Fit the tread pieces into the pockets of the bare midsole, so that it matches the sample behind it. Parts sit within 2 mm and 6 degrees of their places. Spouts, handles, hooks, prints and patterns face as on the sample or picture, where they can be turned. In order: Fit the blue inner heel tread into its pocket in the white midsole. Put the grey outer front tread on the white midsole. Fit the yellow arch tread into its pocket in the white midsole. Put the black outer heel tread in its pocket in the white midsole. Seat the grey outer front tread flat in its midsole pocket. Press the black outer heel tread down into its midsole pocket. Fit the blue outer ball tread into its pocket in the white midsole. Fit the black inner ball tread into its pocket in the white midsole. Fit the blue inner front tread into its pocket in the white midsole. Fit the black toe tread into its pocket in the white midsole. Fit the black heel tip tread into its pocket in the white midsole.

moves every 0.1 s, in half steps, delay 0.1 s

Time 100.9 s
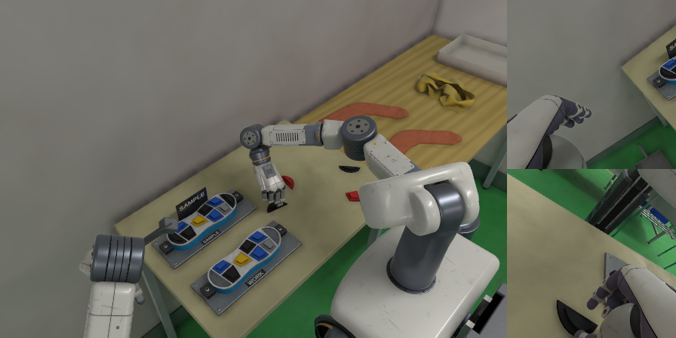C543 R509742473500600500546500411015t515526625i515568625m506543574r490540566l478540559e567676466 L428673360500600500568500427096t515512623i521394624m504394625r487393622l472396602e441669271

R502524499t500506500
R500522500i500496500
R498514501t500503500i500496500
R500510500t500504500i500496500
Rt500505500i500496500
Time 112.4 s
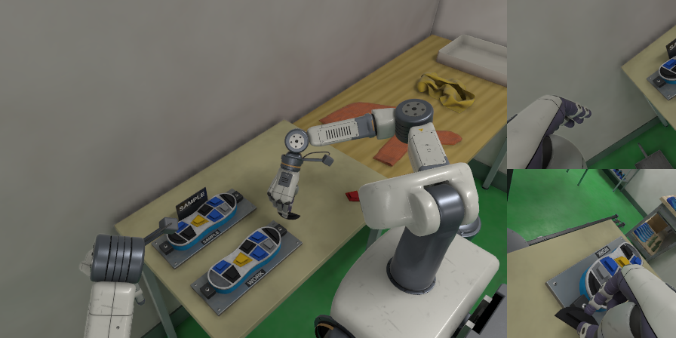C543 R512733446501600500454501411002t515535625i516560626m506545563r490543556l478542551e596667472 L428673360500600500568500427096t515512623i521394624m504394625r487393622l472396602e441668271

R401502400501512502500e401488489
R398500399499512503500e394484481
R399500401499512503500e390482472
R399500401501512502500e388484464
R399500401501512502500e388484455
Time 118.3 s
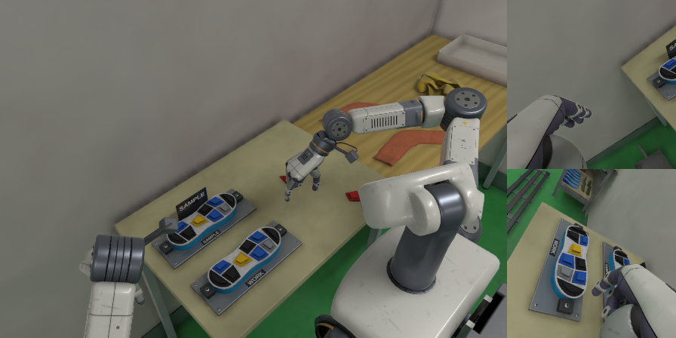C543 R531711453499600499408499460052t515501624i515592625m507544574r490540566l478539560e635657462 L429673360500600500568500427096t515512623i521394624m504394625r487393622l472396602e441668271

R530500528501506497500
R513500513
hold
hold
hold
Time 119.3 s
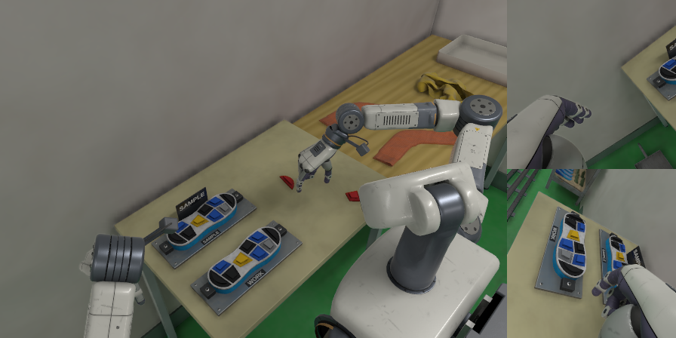C543 R536711458500600500407500463052t515501624i515592625m507544574r490540566l478539560e639659461 L428673360500600500568500427096t515512623i521394624m504394625r487393622l472396602e441668271

hold
hold
hold
hold
hold
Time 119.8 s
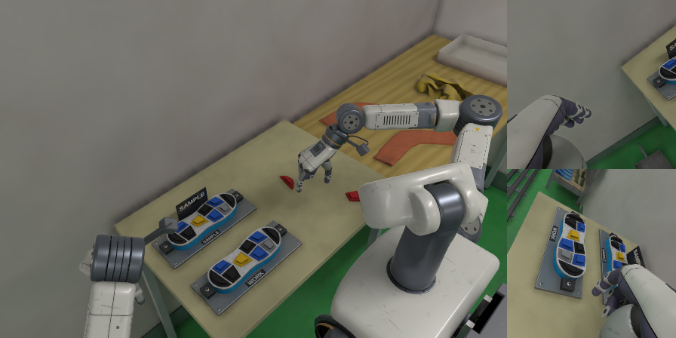C543 R536711458500600500407500463052t515501624i515592625m507544574r490540566l478539560e639659461 L428673360500600500568500427096t515512623i521394624m504394625r487393622l472396602e441668271

done
